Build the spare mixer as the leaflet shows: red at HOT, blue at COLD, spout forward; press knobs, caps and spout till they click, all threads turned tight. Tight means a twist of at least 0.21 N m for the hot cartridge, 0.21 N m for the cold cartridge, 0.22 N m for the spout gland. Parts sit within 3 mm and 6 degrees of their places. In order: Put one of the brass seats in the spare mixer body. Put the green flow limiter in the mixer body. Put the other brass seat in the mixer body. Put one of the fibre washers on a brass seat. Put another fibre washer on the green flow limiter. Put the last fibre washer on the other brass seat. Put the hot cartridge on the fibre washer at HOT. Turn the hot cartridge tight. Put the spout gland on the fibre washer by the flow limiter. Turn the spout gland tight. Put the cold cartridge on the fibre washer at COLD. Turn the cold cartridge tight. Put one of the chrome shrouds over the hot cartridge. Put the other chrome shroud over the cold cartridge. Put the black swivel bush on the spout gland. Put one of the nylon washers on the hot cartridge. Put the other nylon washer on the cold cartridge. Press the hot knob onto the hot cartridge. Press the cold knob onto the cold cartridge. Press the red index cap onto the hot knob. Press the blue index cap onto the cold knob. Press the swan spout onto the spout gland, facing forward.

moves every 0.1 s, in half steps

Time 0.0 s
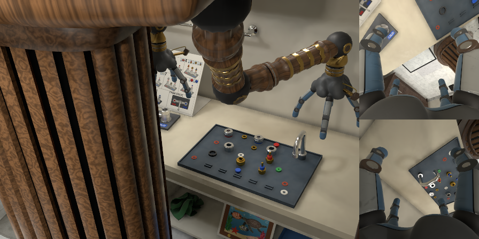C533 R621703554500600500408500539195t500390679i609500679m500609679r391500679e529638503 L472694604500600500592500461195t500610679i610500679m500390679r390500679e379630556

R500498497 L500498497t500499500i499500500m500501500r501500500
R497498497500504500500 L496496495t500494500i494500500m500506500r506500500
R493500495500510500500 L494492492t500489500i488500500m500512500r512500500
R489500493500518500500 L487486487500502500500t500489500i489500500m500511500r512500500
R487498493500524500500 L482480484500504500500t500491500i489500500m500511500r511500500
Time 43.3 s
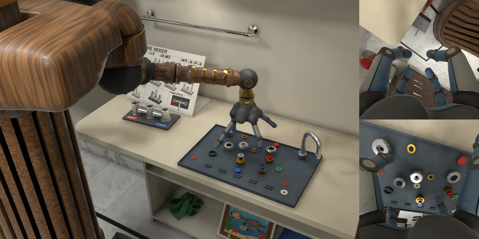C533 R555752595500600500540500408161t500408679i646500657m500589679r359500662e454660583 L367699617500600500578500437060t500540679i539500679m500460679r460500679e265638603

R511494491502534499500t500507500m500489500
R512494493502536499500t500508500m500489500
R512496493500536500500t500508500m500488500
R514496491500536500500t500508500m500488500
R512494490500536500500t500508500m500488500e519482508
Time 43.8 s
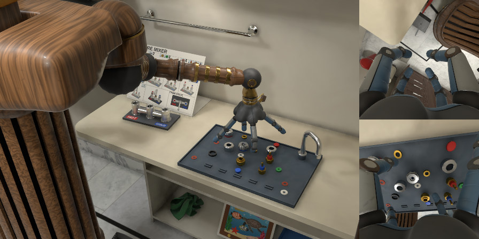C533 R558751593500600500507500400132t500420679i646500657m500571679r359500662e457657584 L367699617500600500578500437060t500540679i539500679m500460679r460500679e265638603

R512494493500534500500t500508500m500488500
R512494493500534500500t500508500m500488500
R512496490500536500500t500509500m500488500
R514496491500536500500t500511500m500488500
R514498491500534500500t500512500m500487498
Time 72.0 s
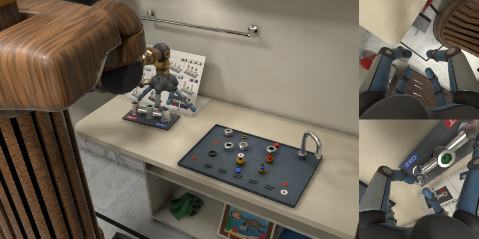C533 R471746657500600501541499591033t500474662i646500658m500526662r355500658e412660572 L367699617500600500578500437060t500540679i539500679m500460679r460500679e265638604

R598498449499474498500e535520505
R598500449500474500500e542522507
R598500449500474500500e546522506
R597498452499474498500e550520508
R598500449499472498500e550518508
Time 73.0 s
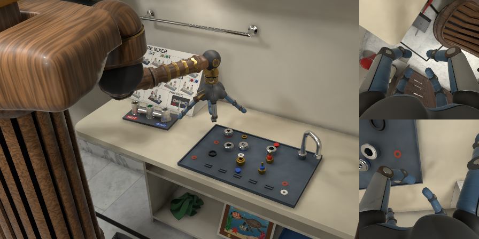C533 R525747631500600500489500599033t500474662i646500658m500526662r355500658e437671575 L367699617500600500578500437060t500540679i539500679m500460679r460500679e265638603

R598502449502474499500e570514500
R596504450502474499500e571512499
R592506451500476500500e571510499
R584510455500478500500e569510496
R568516466502480499500e555510492
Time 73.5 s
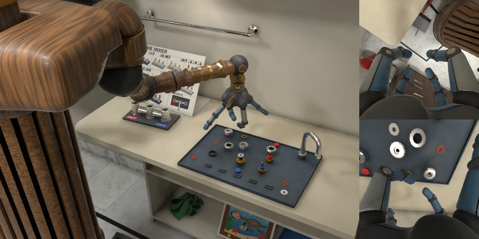C533 R550749618499600500465500594033t500474662i646500658m500526662r355500658e457674574 L367699617500600500578500437060t500540679i539500679m500460679r460500679e265638603

R545522476500486497500e538510490
R523522487500490497500e522510492
R508518494502494499500
R502512496
R500506497
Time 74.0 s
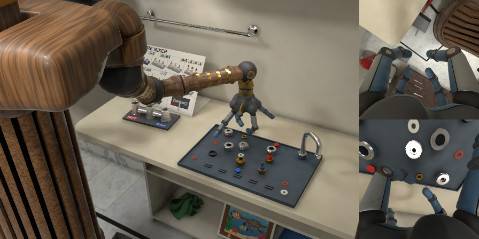C533 R557754615500600500457500590033t500474662i646500658m500526662r355500658e462677572 L367699617500600500578500437060t500540679i539500679m500460679r460500679e265638603

R500502497500500500500
hold
hold
R502498499
hold
R502504499
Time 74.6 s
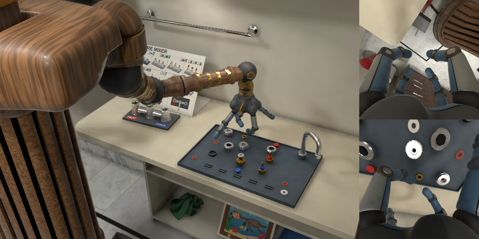C533 R557754616500600500457500590033t500474662i646500658m500526662r355500658e462677572 L367699617500600500578500437060t500540679i539500679m500460679r460500679e265638603

R500514497
R499524498
R500530500
R502530499
R500528497
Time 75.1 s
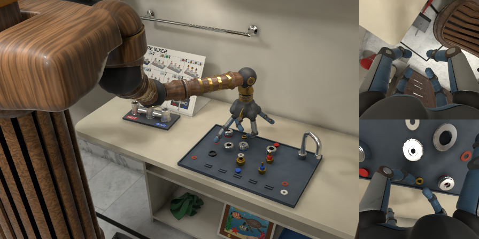C533 R557761616500600500457500590033t500474662i646500658m500526662r355500658e464679571 L367699617500600500578500437060t500540679i539500679m500460679r460500679e265638603

R499522498
R500514497
R500506497
R500502497
hold
R500500497
hold
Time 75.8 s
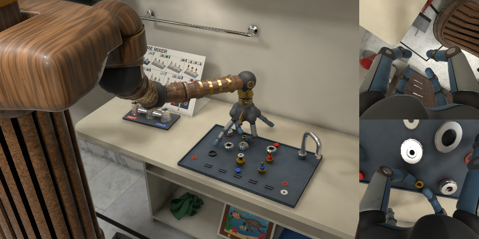C533 R557765616500600500457500590033t500474662i646500658m500526662r355500658e464680569 L367699617500600500578500437060t500540679i539500679m500460679r460500679e265638603

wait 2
Rt500505500m500495500
Rt500511500m500489500
Rt500511500m500488500
Rt500501500m500498499
Rt500502497i495500504m500495496r503500502
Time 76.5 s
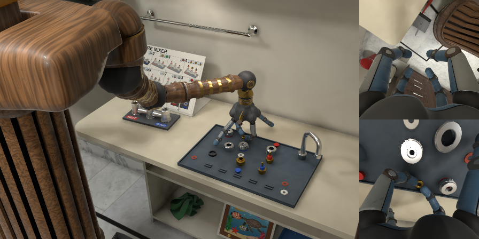C533 R557764616500600500457500590016t500482664i646500658m500518664r355500658e464680570 L367699617500600500578500437060t500540679i539500679m500460679r460500679e265638603

Ri492500506r507500506
Rt500504498i492500506m500495497r508500507
Ri492500506r506500504
Ri492500505r504500503
Ri492500505m499494497r504500503
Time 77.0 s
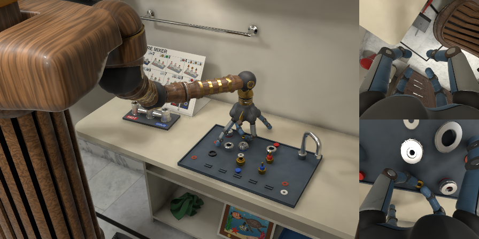C533 R557765616500600500457500590017t500482663i634500666m501518662r366500667e464680569 L367699617500600500578500437060t500540679i539500679m500460679r460500679e265638603

Ri493500505r506500504
Rr502500502
Ri494500504
R502494499i492500505r501500501
R502486499502502499500e499490508
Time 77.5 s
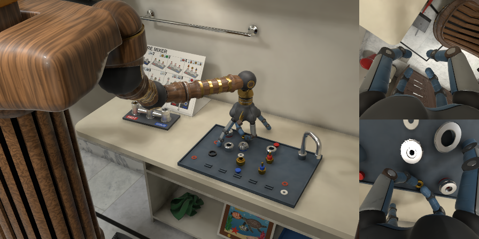C533 R556764616499600500457500590016t500482663i628500671m500518663r369500670e464680570 L367699617500600500578500437060t500540679i539500679m500460679r460500679e265638603

R502478499502504499500i493500504r501500500
R497472500500506500500r498500499
R485470504500508500500
R470468511500510500500
R448470522500512500500
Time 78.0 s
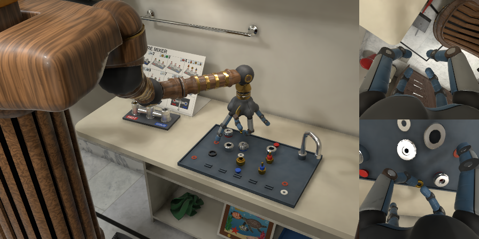C533 R553757617500600500463500593016t500482663i621500675m500518663r371500671e460677572 L367699617500600500578500437060t500540679i539500679m500460679r460500679e265638603

R428474532500514500500e445486511
R415478541498518501500e439482511
R407478544498520501500e438482506
R406480543498518501500e436482503
R406480543500518500500e438482504
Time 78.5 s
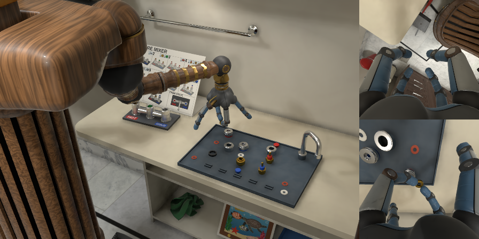C533 R530751629500600500479500598016t500482663i621500675m500518663r370500671e441674573 L367699617500600500578500437060t500540679i539500679m500460679r460500679e265638603

R406482543500520500500e443480503
R406482543498520501500e447478502
R406480546500518503500e451476503
R407480544501518502500e453476502
R406482543500518500500e456476500
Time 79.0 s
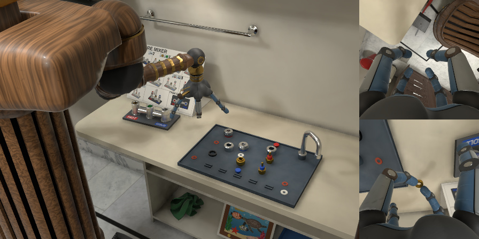C533 R504746641500600500498500600016t500482663i621500675m500518663r370500671e425668573 L367699617500600500578500437060t500540679i539500679m500460679r460500679e265638603

R406482543498518501500e459474500
R406482543500518503500e463472502
R407482544501518502500e464474501
R413486539500518500500e472478500
R424488533500516500500e478480502
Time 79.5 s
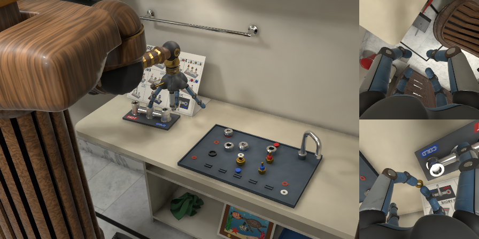C533 R478742654500600500516500599016t500482663i621500675m500518663r370500671e413662572 L367699617500600500578500437060t500540679i539500679m500460679r460500679e265638604

R439492526501512502500e486482501
R457496520501508502500
R475502510501506502500
R490506503
R499506498
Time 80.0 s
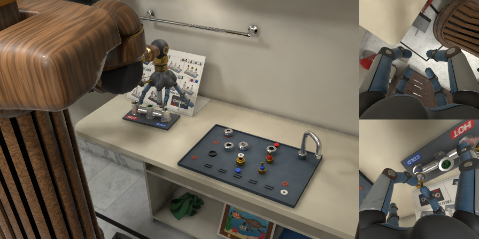C533 R468742659500600500523500597016t500482663i621500675m500518663r370500671e410659572 L367699617500600500578500437060t500540679i539500679m500460679r460500679e265638604

hold
hold
hold
R500504497
R500512497
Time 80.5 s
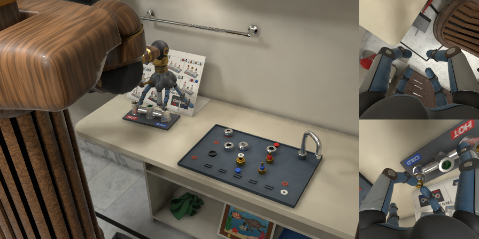C533 R467743659500600500523500597016t500482663i621500675m500518663r370500671e411660572 L367699617500600500578500437060t500540679i539500679m500460679r460500679e265638603

R500518497500502500500
R500518497
R500516497
R500514497
R500510497
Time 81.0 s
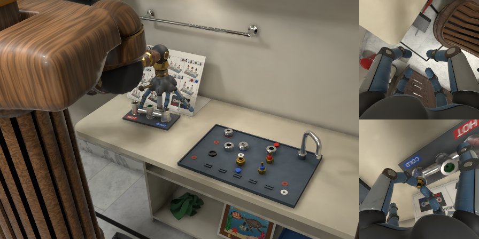C533 R467748659500600500524500597016t500482663i621500675m500518663r370500671e412662571 L367699617500600500578500437060t500540679i539500679m500460679r460500679e265638604

R502506496
R502502496
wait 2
Rt500502499m500497498r499500499
Rt500499500m500499500r499500500
Rm500501500r499500500
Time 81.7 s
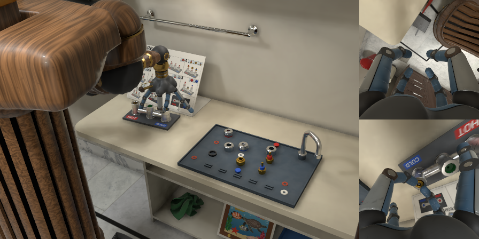C533 R467749659500600500524500597016t500482663i621500675m501518663r372500671e412663571 L367699617500600500578500437060t500540679i539500679m500460679r460500679e265638604

Rt500498500m500502500
Rt500495500i508500495m500506500r494500496
Rt500493500i516500490m500508500r493500494
Ri516500490r494500495
Ri514500490r488500490
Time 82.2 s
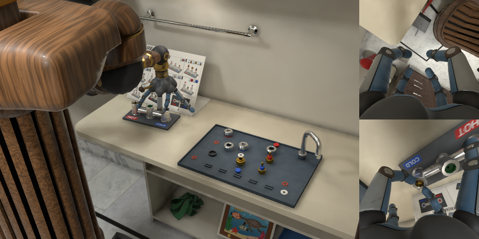C533 R467749659500600500524500597031t500474663i635500666m501525663r368500669e412663571 L367699617500600500578500437060t500540679i539500679m500460679r460500679e265638604

Ri510500492r487500489
Ri507500494
Rr493500494
Ri502500498r493500494
Ri502500499
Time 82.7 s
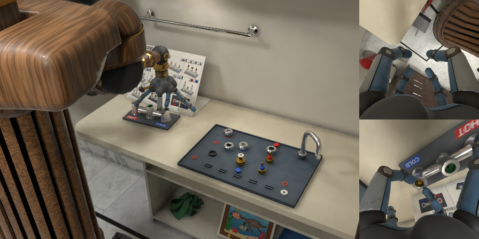C533 R467749659500600500524500597033t500474663i645500658m501526663r359500662e412663571 L367699617500600500578500437060t500540679i539500679m500460679r460500679e265638604

hold
hold
R510490490500498500500
R524484478500496500500
R544488462500494500500e500506497
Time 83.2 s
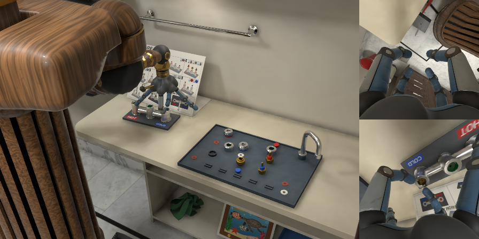C533 R470747657500600500523500597033t500474663i646500657m501526663r356500659e412663571 L367699617500600500578500437060t500540679i539500679m500460679r460500679e265638604

R560496446500492500500e503512495
R572502434500490500500e511522491
R581506429500488500500e518526491
R584508426500490500500e523528494
R584508426500490500500e527528496
